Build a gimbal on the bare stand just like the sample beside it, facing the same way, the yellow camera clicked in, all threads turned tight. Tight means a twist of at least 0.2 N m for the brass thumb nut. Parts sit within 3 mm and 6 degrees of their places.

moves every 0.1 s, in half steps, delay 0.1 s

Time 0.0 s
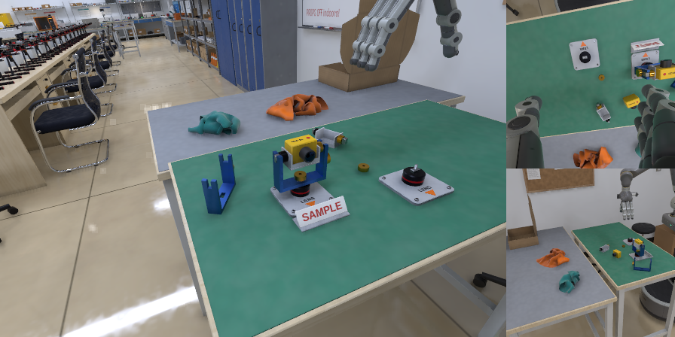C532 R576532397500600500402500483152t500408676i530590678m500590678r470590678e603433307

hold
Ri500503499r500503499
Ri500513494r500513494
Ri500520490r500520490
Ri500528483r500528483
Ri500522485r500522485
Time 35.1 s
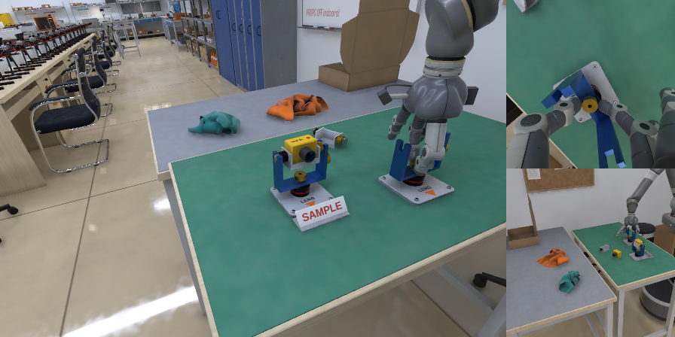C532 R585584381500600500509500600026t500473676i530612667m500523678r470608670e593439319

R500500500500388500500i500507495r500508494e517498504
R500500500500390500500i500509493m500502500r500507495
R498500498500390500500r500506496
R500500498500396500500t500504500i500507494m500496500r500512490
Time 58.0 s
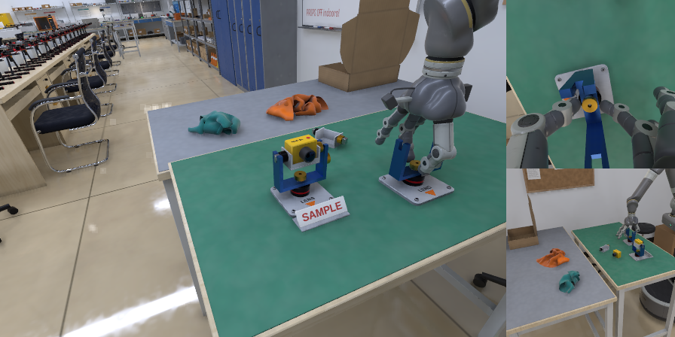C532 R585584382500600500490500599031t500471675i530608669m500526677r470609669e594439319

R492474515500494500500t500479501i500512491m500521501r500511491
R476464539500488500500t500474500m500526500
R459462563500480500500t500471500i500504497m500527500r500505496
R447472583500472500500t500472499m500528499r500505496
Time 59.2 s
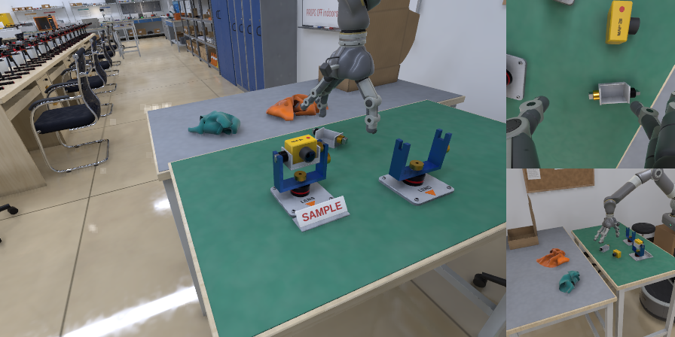C532 R556576429500600499439501579134t500420676i530623659m500577679r470625657e584459345

R471522548502486502500i500503497
R483520528502490500500
R492518515
R497510504502498502500
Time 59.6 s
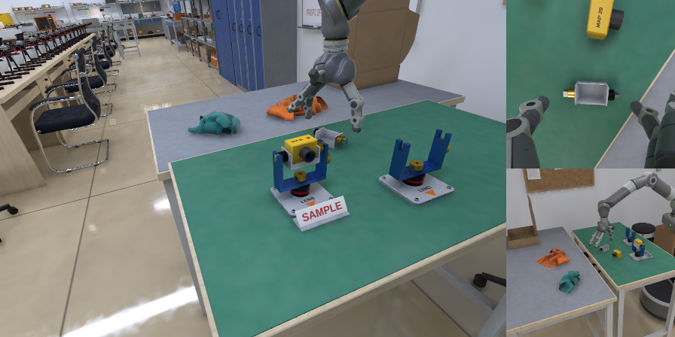C532 R551581438500600499431501573133t500420676i530623659m500577679r470625657e581471354

hold
hold
hold
R498512500
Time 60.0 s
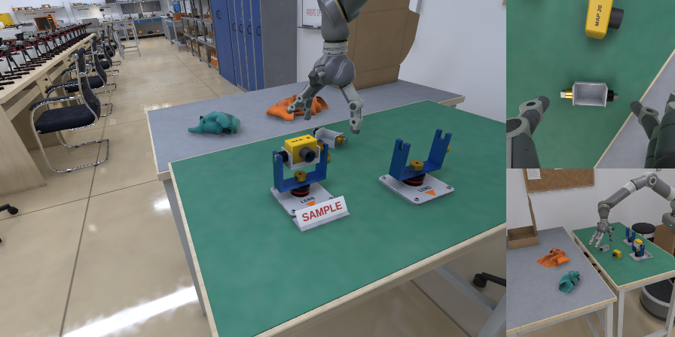C532 R551582439500600500431500572133t500420676i530622659m500577679r470625657e581472354

R498526500500502500500
R498536500
R500538500t500504500i500502498m500497500
R502532500t500512500m500490500
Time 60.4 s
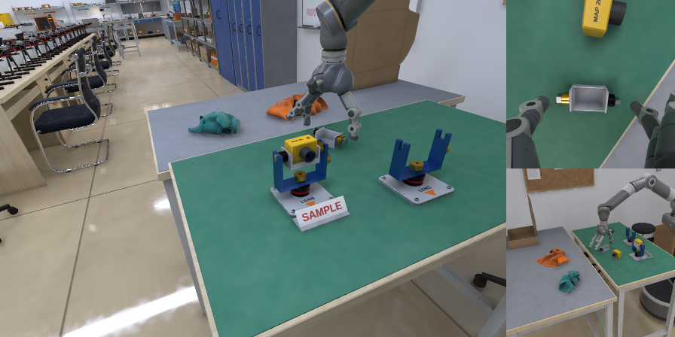C532 R550588439500600500432500573133t500420676i530622659m500577679r470625657e580474355

R502522500m500490500
R500512500t500509499m500490499
Rt500494500m500501500
Rt500497501i500502498m500496501r500498502
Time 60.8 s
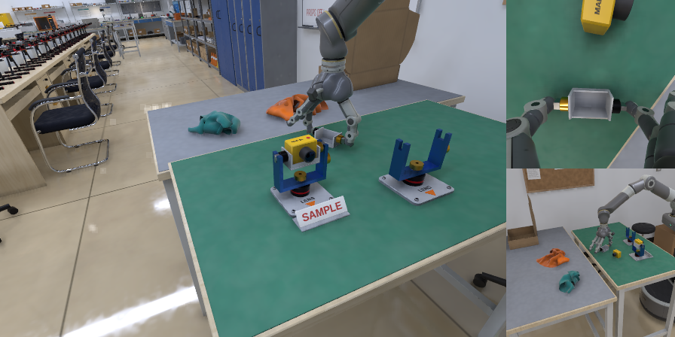C532 R550592439500600500432500573113t500430676i530621660m500567678r470625657e580476357

Rt500504502i500499501m500488502r500494505
Rt500515501i500495504m500477500r500493506
Ri500492506r500492506
R502496498t500515500i500492506m500480499r500492506
